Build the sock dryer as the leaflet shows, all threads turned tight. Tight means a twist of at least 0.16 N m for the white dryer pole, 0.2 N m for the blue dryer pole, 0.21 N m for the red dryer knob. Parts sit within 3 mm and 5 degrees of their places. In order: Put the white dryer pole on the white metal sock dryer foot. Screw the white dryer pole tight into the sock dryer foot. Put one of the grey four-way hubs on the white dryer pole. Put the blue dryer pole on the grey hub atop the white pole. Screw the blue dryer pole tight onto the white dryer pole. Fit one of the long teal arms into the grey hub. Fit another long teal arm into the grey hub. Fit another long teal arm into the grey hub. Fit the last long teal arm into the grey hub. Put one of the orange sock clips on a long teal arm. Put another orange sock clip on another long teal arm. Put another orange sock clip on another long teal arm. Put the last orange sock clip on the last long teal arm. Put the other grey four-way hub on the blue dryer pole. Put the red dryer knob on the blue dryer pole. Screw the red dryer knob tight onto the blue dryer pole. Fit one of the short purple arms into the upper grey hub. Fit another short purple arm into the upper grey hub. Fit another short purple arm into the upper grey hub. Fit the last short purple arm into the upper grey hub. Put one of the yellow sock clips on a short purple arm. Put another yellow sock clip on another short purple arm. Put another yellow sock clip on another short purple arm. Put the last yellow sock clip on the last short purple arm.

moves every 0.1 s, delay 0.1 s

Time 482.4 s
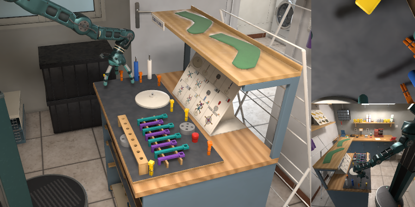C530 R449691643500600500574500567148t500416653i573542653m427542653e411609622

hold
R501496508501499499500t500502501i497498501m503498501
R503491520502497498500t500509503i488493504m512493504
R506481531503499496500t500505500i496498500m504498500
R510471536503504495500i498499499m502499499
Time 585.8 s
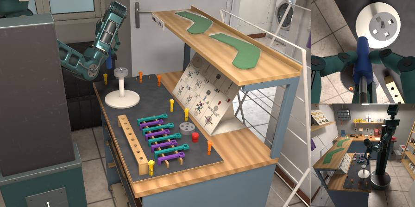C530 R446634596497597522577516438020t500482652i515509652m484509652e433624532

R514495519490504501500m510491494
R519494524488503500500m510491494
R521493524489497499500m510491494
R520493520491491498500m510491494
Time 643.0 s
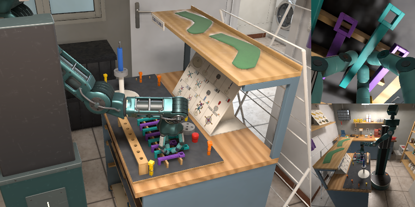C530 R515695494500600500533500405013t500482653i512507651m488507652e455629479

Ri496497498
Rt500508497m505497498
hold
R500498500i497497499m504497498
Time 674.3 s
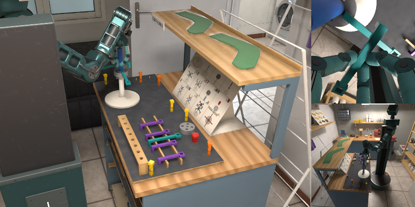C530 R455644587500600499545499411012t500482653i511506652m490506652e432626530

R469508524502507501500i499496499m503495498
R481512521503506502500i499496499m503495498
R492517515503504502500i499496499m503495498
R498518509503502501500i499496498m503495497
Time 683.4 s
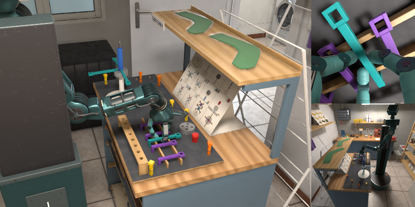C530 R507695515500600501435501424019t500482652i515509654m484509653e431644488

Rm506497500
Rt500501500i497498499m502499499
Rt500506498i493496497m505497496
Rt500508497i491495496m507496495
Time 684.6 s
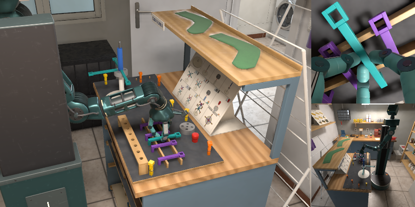C530 R507690515500600501435501424012t500487651i516509653m490506651e432644488

R506451505
R509447509499498501500
R510448511499497501500
R511448511500497500500
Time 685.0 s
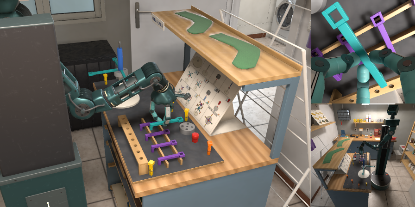C530 R510670518500600500437500423012t500487651i516509653m490506651e442638491

R511448511500498500500
R510447511500498501500
R509447511500498501500
R508447510
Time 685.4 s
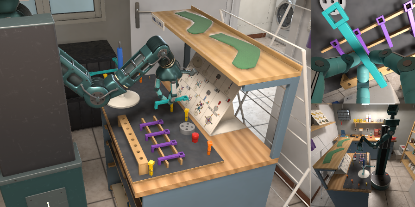C530 R514650522500600499439500421012t500487651i516509653m490506651e451631495

R507447510500498500500
R506446509501498499500
R505446508502498498500
R503450507504497496500
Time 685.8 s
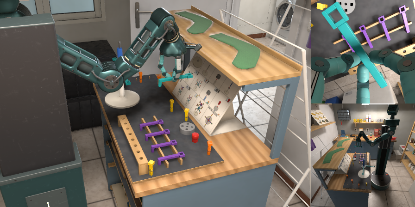C530 R517625527501600500441501419012t500487651i516509653m490506651e464614500

R501456506505496493500
R499465503505496492500
R498474502504496493500
R499485501503497496500
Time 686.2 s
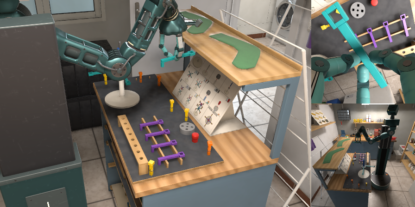C530 R518608529510599507446512416012t500487651i516509653m490506651e468608500

R500495500501499498500
R500500500
hold
hold
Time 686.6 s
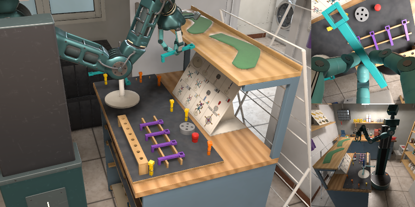C530 R518605529513599509448515416012t500487651i516509653m490506651e468607500

hold
B501500500
B505500500
B512500500
B519500500
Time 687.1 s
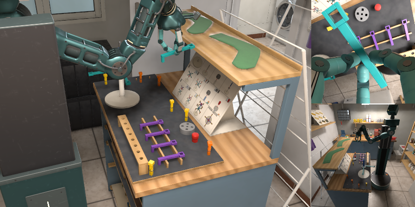C530 R517605530513599509448515416012t500487651i516509653m490506651e468607502

B525500500
B530500500
B536500500
B541500500
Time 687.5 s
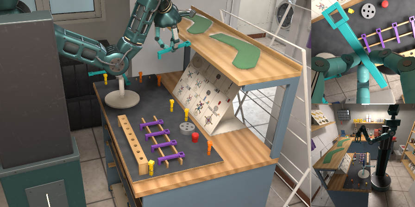C530 R514605539513599509448515416012t500487651i516509653m490506651e464607510

B546500500
B551500500
B556500500
B560500499
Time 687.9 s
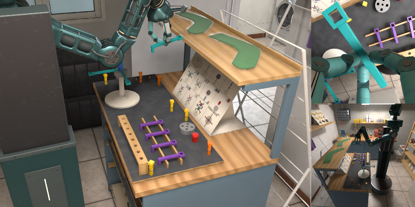C530 R506605559513599509448515416012t500487651i516509653m490506651e455607534

B564500499
B567500500
B570500500
B572500500
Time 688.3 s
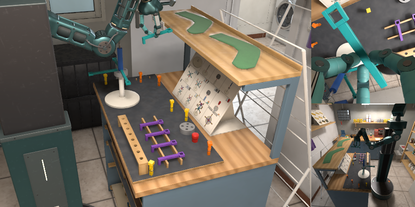C530 R496605585513599509448515416012t500487651i516509653m490506651e445607560

B573500499
B574500500
B575500500
B576500500
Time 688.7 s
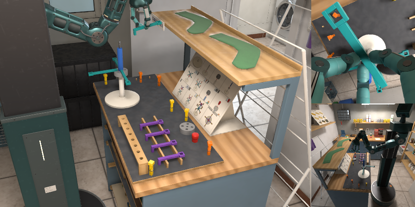C530 R486605611513599509448515416012t500487651i516509653m490506651e436607582

B575500499
B574500499
B573500500
B571500500
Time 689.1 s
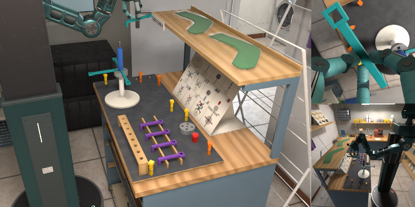C530 R473605644513599509448515416012t500487651i516509653m490506651e422607618

B568500500
B565500500
B562500500
B558500500
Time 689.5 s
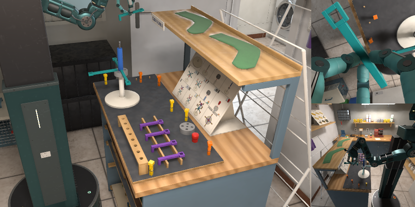C530 R462605671513599509448515416012t500487651i516509653m490506651e411607645

B554500499
B549500499
B544500500
B539500500
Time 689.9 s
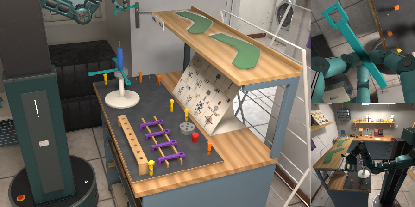C530 R454605691513599509448514416012t500487651i516509653m490506651e404607664

B534500500
B527500500
B521500500
B515500500
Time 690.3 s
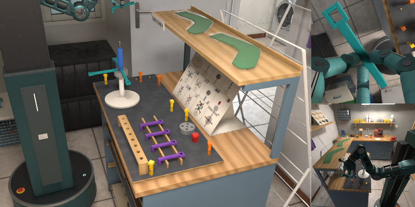C530 R449605704513599509448514416012t500487651i516509653m490506651e399607676

B509500500
B504500499
B501500493
B500500482
